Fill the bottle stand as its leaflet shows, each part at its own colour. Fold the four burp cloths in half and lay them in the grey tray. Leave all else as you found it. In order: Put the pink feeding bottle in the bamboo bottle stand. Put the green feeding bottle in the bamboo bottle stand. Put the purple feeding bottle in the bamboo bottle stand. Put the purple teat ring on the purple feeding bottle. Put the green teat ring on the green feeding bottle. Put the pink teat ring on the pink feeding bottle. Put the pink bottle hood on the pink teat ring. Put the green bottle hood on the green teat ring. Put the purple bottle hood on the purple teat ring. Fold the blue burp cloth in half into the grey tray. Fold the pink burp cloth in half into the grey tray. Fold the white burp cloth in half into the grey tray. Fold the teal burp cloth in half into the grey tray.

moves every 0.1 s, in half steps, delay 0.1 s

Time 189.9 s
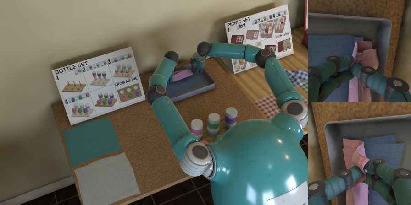C547 R537835623483591538536542416000t500495641i512507644m488505645e615776571 L495835606483591538464459584000t500497641i512484645m488485645e489772512

R509520482494500496500 L508520480495500498500
R507516483 L508520480494500496500
R508518485495500498500 L506518481494500496500
R509516486494500496500 L507516483495500498500
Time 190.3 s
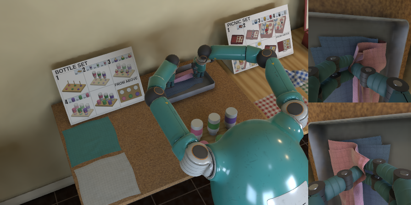C547 R539839619485593535537538415000t500495641i512507644m488505645e616776571 L497839602485593534463463585000t500497641i512484645m488485645e487773511

R506514486494500496500 L506514486495500498500
R504514487495500498500 L504514487495500498500
R505512488495500498500 L504512487496500497500
R504510491496500497500 L505510488496500497500
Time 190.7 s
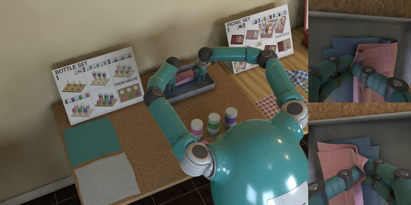C547 R540843616487594531537533413000t500495641i512507644m488505645e617777571 L498842598486594531463466587000t500497641i512484645m488485645e485774510

R504506494 L504508491496500497500
R503504496497500499500 L503506496497500499500
hold
L500500500
